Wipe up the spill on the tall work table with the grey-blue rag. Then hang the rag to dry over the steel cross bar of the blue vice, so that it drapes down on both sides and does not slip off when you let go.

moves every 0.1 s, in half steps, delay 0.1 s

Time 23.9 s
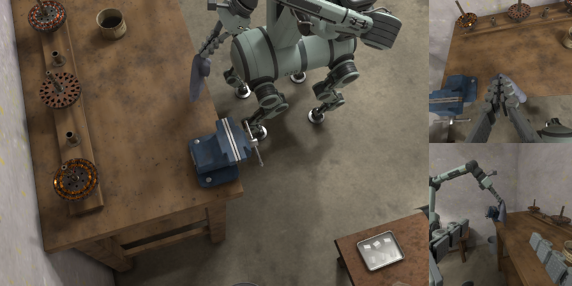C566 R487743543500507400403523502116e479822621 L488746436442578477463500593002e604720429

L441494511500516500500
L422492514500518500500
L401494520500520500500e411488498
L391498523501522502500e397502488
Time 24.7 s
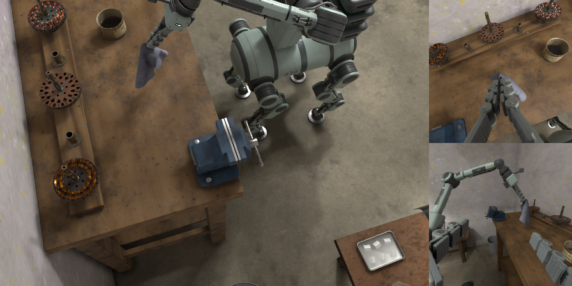C566 R487743543500507400403523502116e478822621 L448745444440580494490500599002e569715430

L417514517500518503500
L448532508501514502500
L482552497502508499500
L514570485500504497500
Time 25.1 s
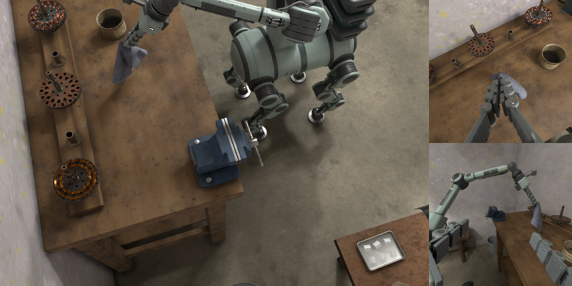C566 R487743543500507400403523502116e479822621 L433751447440580501502500600002e553717433

L535582480499504496500
L543586479e534530457
L543586479500502494500
L543586479501502492500
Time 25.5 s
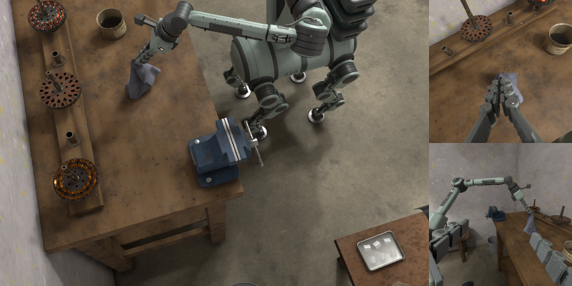C566 R487743543500507400403523501116e479822621 L440768443441581502504500600002e558722426

L543586479499502493500
L541586477500502494500
L540584479500502494500
L537574481500500494500e523530475
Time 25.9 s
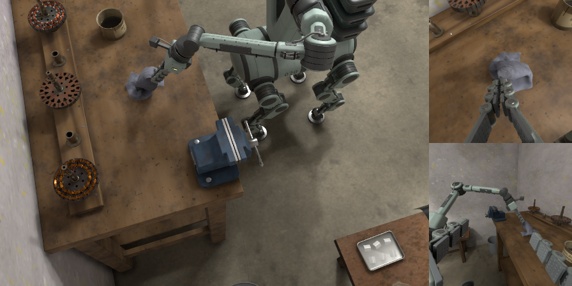C566 R487743543500507400403523501116e478822621 L449788438445584503505500600002e565728419

L534560484499500496500e520528477
L530550482499498496500
L531542478499494496500
L535526470500492497500
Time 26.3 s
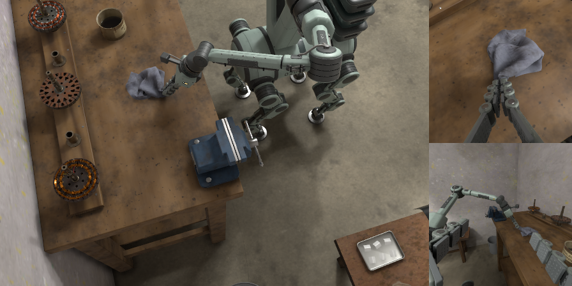C566 R487743543500507400403523502116e479822621 L456801435448585502504500600002e570734414

L541514462500490497500
L546508452500488497500
L548506448499486496500
L549506447499484496500
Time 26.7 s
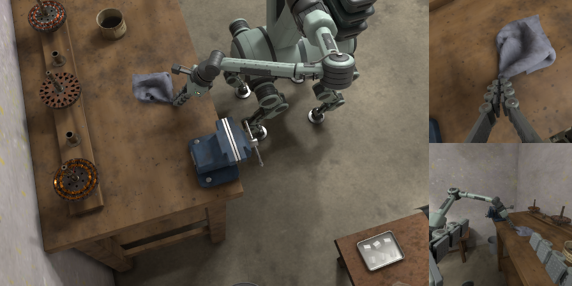C566 R487743544500507400403523501116e479822621 L465803426448585498496500600002e579739411

L553506449499484496500
L559506462500482494500
L565506478500480494500e552544490
L568504502500478494500
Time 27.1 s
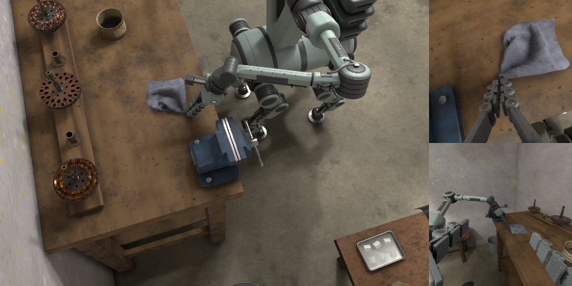C566 R487743543500507400403523501116e479822621 L477803417450586492484499599002e591746408

L568502518500480494500
L565496529499484496500
L561488534498486501500
L554482535498490504500e531552497
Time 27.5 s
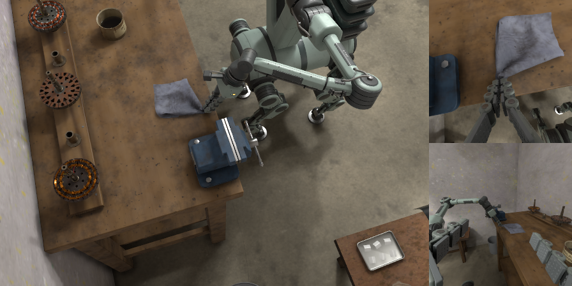C566 R487743543500507400403523501116e478822621 L491802421452586485471500596002e601757406

L547480533498492504500e536500511
L547480530497492503500
L552470529498490504500e547474523
L556454528500490506500e549476529
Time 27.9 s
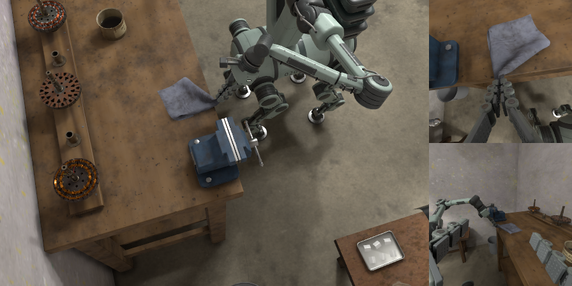C566 R487743543500507400403523501116e479822621 L502798429449584481465500594002e609761408

L554434522498486507500
L547416512495482507500
L538404501495480507500
L534398497497480508500
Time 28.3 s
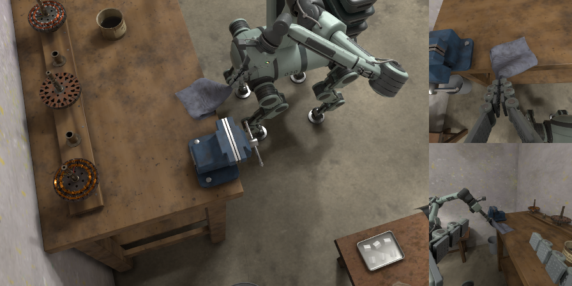C566 R487743543500507400403523501116e479822621 L513782433447580472454501589002e620755414

L533396495495480510500
L532396494494480508500
L527410495495484507500
L520432496497488505500
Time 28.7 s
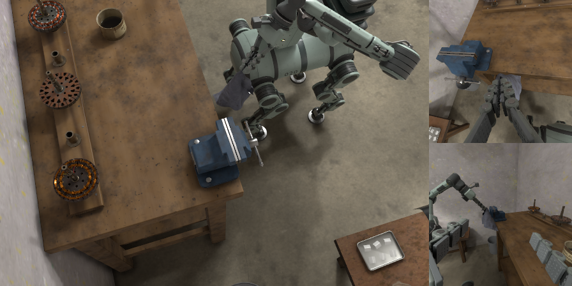C566 R487743543500507400403523501116e479822621 L520759432447576461441501581002e625745422

L513458497498492504500
L504484499
hold
hold
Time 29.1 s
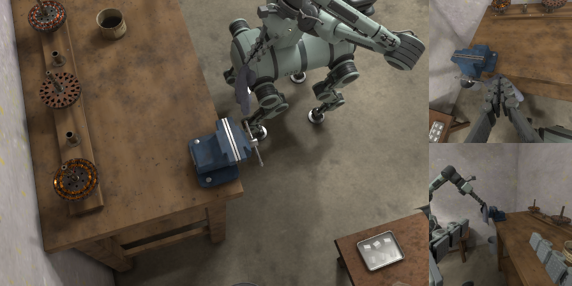C566 R487743543500507400403523502116e479822621 L523752431448574458438500578002e627740426

L500500500
hold
hold
hold
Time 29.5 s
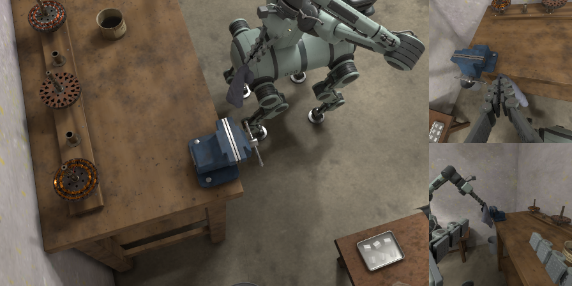C566 R487743543500507400403523502116e479822621 L523752431448574458438500578002e627740426

hold
hold
hold
hold
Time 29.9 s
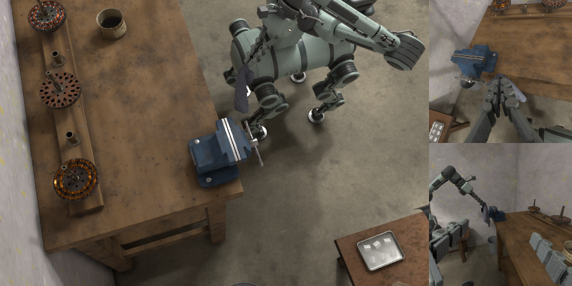C566 R487743543500507400403523502116e479822621 L523752431448574458438500578002e627740426

hold
hold
hold
hold
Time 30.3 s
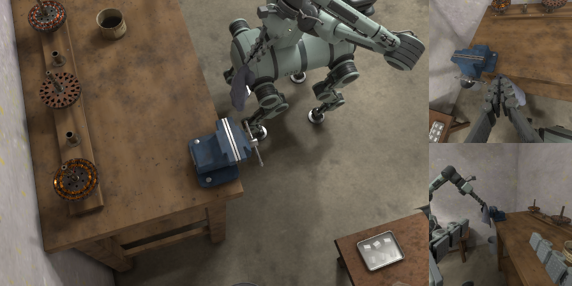C566 R487743543500507400403523502116e479822621 L523752431448574458438500578002e627740426

hold
hold
hold
hold
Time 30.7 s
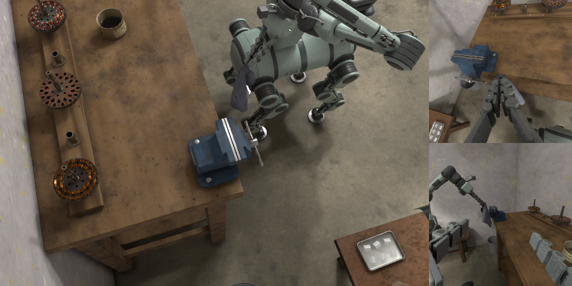C566 R487743543500507400403523502116e479822621 L523752431448574458438500578002e627740426

hold
hold
hold
hold
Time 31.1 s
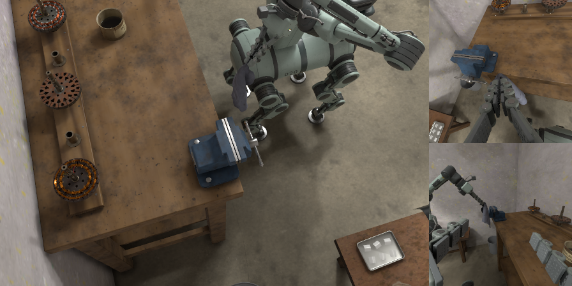C566 R487743543500507400403523502116e479822621 L523752431448574458438500578002e627740426

hold
hold
hold
hold
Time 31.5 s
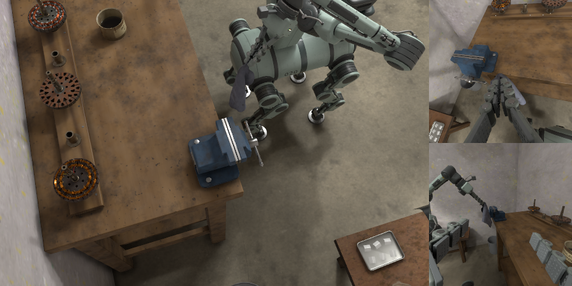C566 R487743543500507400403523502116e479822621 L523752431448574458438500578002e627740426

hold
hold
hold
hold
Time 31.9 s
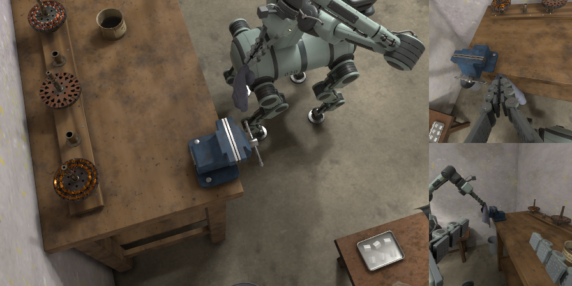C566 R487743543500507400403523502116e479822621 L523752431448574458438500578002e627740426

hold
hold
hold
hold
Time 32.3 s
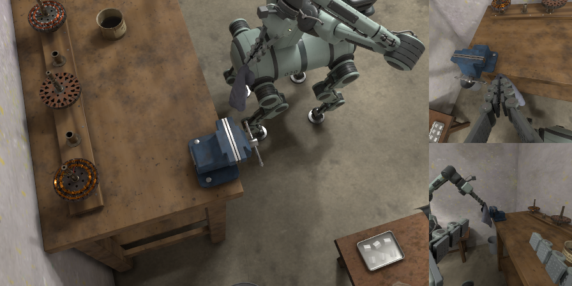C566 R487743543500507400403523502116e479822621 L523752431448574458438500578002e627740426

L496522493502498499500
L491546484503498497500
L488566474505498496500
L485578471503496495500
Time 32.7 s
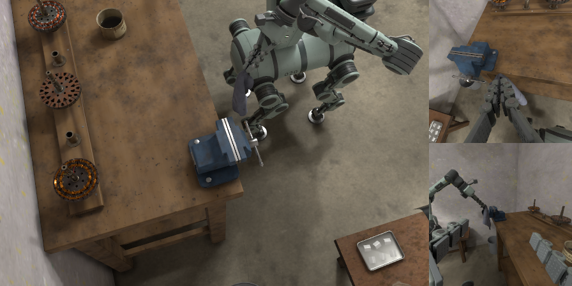C566 R487743543500507400403523502116e479822621 L521759429449576459437500578002e626742424

L483582468503496495500
L479578463503496495500
L474568461
L470558460
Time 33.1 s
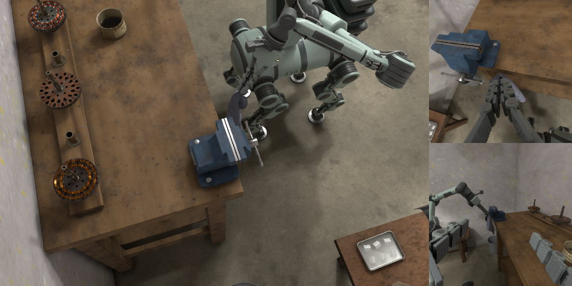C566 R487743543500507400403523502116e479822621 L517777421453579460435500576002e623750418

L475546453
L483536443
L497520439
L510508438
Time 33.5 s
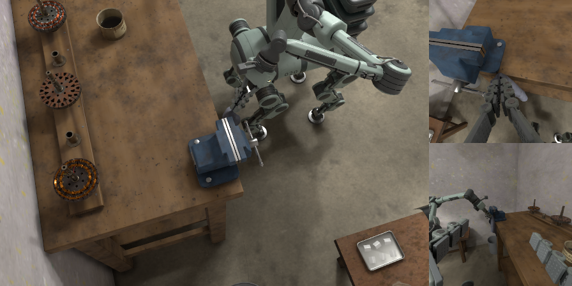C566 R487743543500507400403523502116e479822621 L512786410453579461435500576002e622754416

L521498442
L529492448
L537490463
L546490476
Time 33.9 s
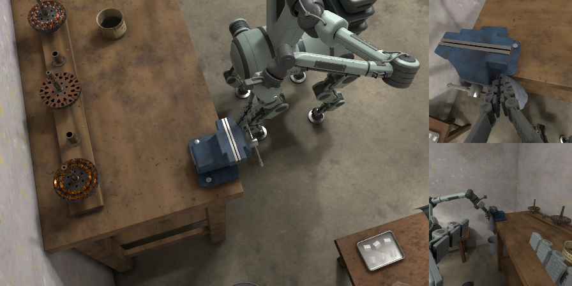C566 R487743543500507400403523501116e479822621 L517786398453579460435500576002e629754420

L549494487
L550502491
L550512494
L546522498
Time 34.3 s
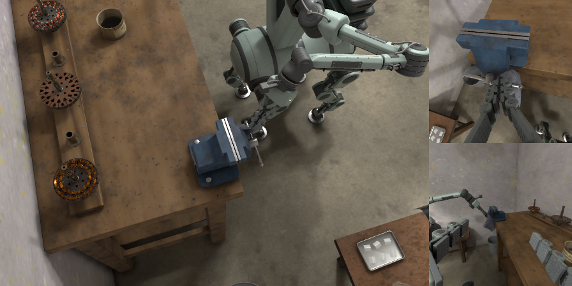C566 R487743543500507400403523501116e479822621 L528786395453578460435500576002e639753429

L540532497
L531540497
L519546497
L507550496
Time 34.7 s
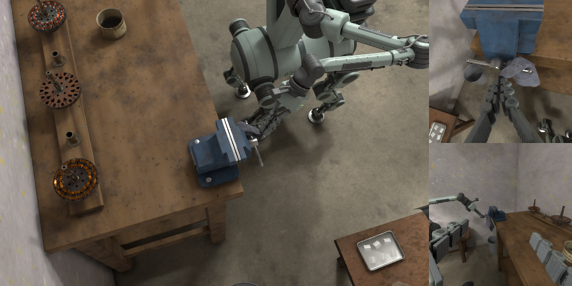C566 R487743543500507400403523501116e479822621 L536793394453578460435500576002e647755437

L496550493
L488550492
L485546495
L485536495
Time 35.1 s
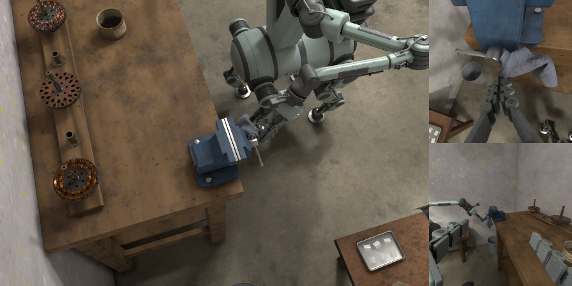C566 R487743543500507400403523502116e479822621 L535804393453579460435500576002e647755437

L490520498
hold
hold
hold
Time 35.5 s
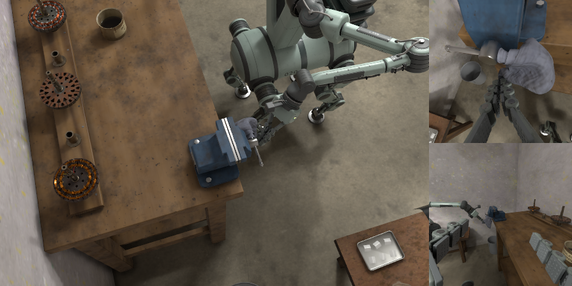C566 R487743543500507400403523502116e479822621 L533808393453579460435500576002e645755435

hold
hold
hold
hold
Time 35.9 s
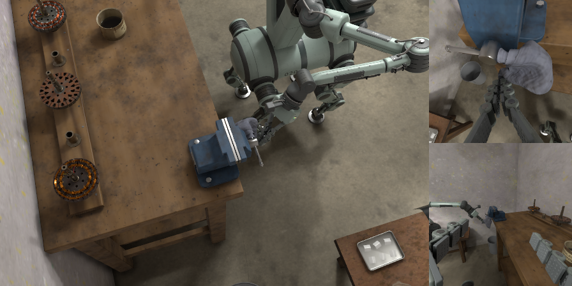C566 R487743543500507400403523502116e479822621 L533808393453579460435500576002e645755435

hold
hold
hold
hold
